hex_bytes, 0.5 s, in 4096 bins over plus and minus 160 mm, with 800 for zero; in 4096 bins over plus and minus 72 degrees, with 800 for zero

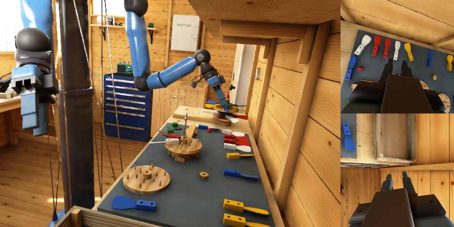R -267 176 444, 31 73 -61, -1 -64 -77, 30. L 259 213 990, 51 83 -23, -21 -14 -97, 26. Base. Camera 432, 2 27 96, 100 -8 0

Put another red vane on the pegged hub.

800800800800800800AF07966A3B8886E606830ABE800800800
